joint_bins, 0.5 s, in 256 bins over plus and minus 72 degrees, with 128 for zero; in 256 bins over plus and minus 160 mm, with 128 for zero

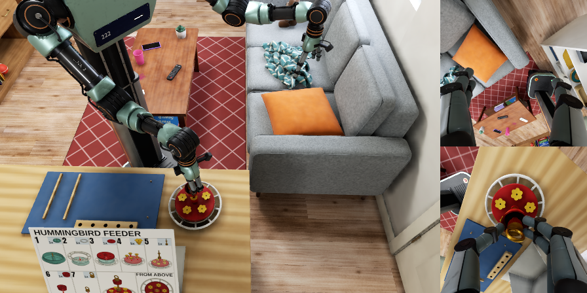R joints 32 -9 71 -8 -103 19, 592 -179 174, -1 0 -100, 96 -28 -1, 29, tips 0 -24 145, 12 23 146, -12 22 146. L joints 45 30 59 23 -106 74, 599 485 276, 0 0 -100, 0 -100 0, 126, tips 0 75 145, 12 -74 147, -12 -74 147. Torso joints 932. Base. Camera 1045 -492 1111, -42 43 -80, 74 67 -3

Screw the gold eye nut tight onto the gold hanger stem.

128 128 128 128 128 23 60 128 128 128 128 128 128 128 129 128 128 128 128 128 128 128 255 128 128 128 128 128 128 128 128 128 128 128 128 128
